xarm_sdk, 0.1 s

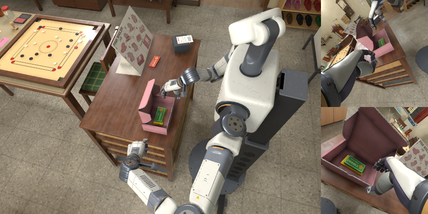R 389 -42 957, 0 0 -100, 99 11 0, 65, tips 15 7 124, 21 87 126, 4 87 125, -12 87 122, -28 89 109. L 407 323 967, 3 -17 -98, -29 94 -17, 0, tips 33 -78 95, 29 -110 122, 5 -40 64, -10 -37 59, -22 -38 54. Base. Camera 132 616 1965, 24 -48 -84, -93 -36 -7
right.set_servo_cartesian([389.3, -42.4, 956.9, -180.0, 0.2, 96.5])
right.set_gripper_position(574)
right.move_thumb(15.2, 7.1, 124.5)
right.move_index(21.3, 86.8, 125.6)
right.move_middle(3.6, 87.1, 125.3)
right.move_ring(-12.4, 87.3, 121.5)
right.move_little(-27.9, 89.2, 109.2)
left.set_servo_cartesian([407.1, 323.3, 966.6, -169.9, -1.3, -162.8])
left.set_gripper_position(0)
left.move_thumb(32.8, -78.4, 94.8)
left.move_index(28.8, -109.8, 121.7)
left.move_middle(5.3, -40.0, 63.9)
left.move_ring(-9.5, -37.3, 59.0)
left.move_little(-22.1, -37.7, 54.5)
base.move(0.0, 0.0, 0.0)

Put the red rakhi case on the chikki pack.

right.set_servo_cartesian([395.4, -102.2, 957.0, -179.9, 0.3, 95.8])
right.move_thumb(15.2, 6.9, 124.4)
right.move_index(21.3, 87.3, 125.6)
right.move_middle(3.6, 87.3, 125.3)
right.move_ring(-12.3, 87.8, 121.5)
right.move_little(-27.7, 88.3, 109.2)
left.set_servo_cartesian([407.3, 323.4, 966.4, -170.0, -1.3, -162.8])
left.move_thumb(32.8, -77.8, 95.6)
left.move_index(29.5, -110.2, 121.3)
left.move_ring(-9.5, -37.3, 58.9)
base.move(-0.1, -0.2, 0.0)
